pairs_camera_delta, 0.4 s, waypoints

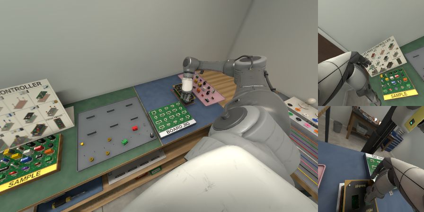R 189 -48 812, -1 66 75, -19 74 -65, 14, tips 16 29 122, 18 72 124, 7 47 80, -11 44 71. L -600 63 235, 0 66 75, 63 58 -51, 104, tips 9 10 133, 25 -112 135, 6 -113 135, -11 -113 131. Base. Head -39 48. Camera 635, 0 -66 -75

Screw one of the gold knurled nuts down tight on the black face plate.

R: position x=-2 y=+0 z=-3 rotation rx=+0.1 ry=-25.2 rz=-29.3 grip=+1 thumb thumb_x=+0 thumb_y=+0 thumb_z=+0 index index_x=+1 index_y=+0 index_z=+0 middle middle_x=+0 middle_y=+1 middle_z=-1 ring ring_x=+0 ring_y=+0 ring_z=+0 | L: rotation rx=+0.1 ry=+0.1 rz=+0.0 | base forward=+0 left=+0 turn_left=+0.0 | head pan=+0.1 tilt=+0.0
